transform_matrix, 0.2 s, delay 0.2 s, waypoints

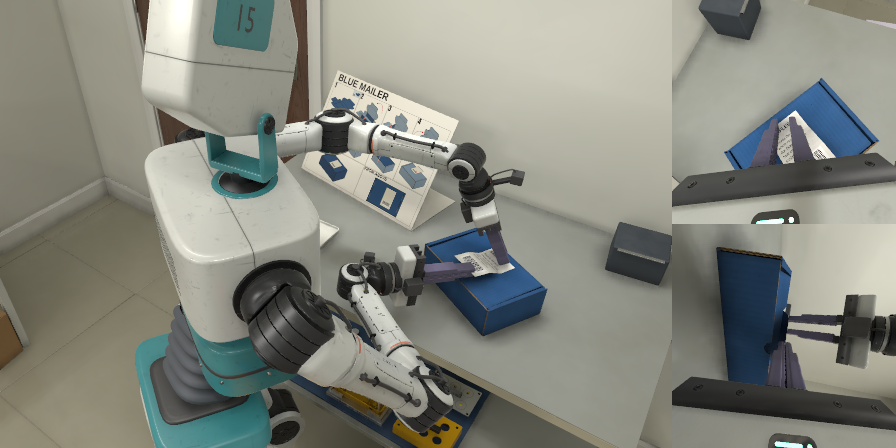R 531 -13 96, 98 -16 -11, 11 0 99, 0. L 632 0 94, 37 -21 -91, -48 -87 0, 20. Base. Camera -129 -754 951, 34 72 -61, 91 -42 1
right matrix: 0.158 0.108 0.981 0.531 0.987 0.004 -0.160 -0.013 -0.021 0.994 -0.106 0.096; gripper: 0.000
left matrix: 0.792 -0.485 0.371 0.632 -0.439 -0.875 -0.206 0.000 0.424 0.000 -0.906 0.094; gripper: 0.020
base: 0.000 0.000 0.000

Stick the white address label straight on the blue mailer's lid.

right matrix: 0.143 0.109 0.984 0.530 0.990 0.003 -0.144 -0.013 -0.019 0.994 -0.107 0.097; gripper: 0.012
left matrix: 0.794 -0.485 0.368 0.633 -0.439 -0.875 -0.206 0.000 0.421 0.002 -0.907 0.089
base: 0.000 0.000 0.001
